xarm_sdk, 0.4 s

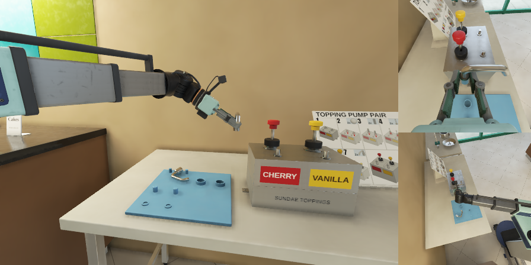R 528 664 1014, 83 3 -56, 2 -100 -1, 21. Base. Camera 507 38 1100, -16 97 -19, 99 16 1
arm.set_servo_cartesian([527.7, 663.7, 1014.0, -178.8, -55.7, 0.4])
arm.set_gripper_position(185)
base.move(0.0, 0.0, 0.0)

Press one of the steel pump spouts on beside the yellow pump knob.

arm.set_servo_cartesian([633.6, 634.8, 1065.8, -179.0, -56.1, 1.1])
arm.set_gripper_position(10)
